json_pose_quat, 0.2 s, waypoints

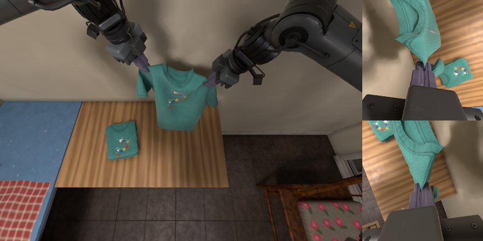R 548 -99 520, 19 42 -89, 98 -18 12, 2. L 567 118 577, 10 -25 -96, -86 46 -21, 2. Base. Head 0 66. Camera 220 0 925, 41 0 -91, 0 -100 0
{"right": {"position": [0.548, -0.099, 0.520], "rotation": [0.100, -0.739, -0.631, -0.214], "gripper": 0.002}, "left": {"position": [0.567, 0.118, 0.577], "rotation": [0.021, 0.500, -0.856, 0.134], "gripper": 0.002}, "base": [0.000, 0.000, 0.000], "head": [0.000, 1.150]}

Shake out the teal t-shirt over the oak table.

{"right": {"position": [0.556, -0.103, 0.532], "rotation": [0.079, -0.731, -0.651, -0.189], "gripper": 0.000}, "left": {"position": [0.571, 0.123, 0.573], "rotation": [0.021, 0.563, -0.816, 0.131], "gripper": 0.000}}
